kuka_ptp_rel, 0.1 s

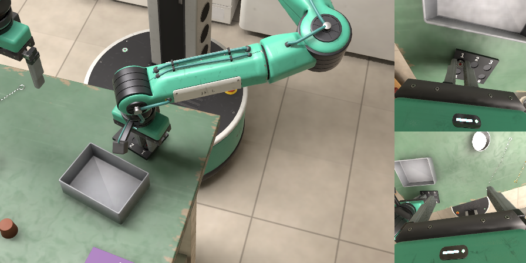R joints 94 8 -83 73 -88 98 -115, 644 36 252, 0 0 -100, 0 -100 0, 110. L joints 68 48 -81 101 79 -90 47, 552 259 26, -12 1 -99, -9 -100 0, 15. Torso joints 615. Camera 1175 663 1128, -52 -24 -82, -43 90 1

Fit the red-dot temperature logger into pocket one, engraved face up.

L: PTP_REL {A1 -0.13, A2 -0.10, A3 -0.06, A4 -0.04, A5 -0.13, A6 0.12, A7 0.08}
L: GRIP(8.7)
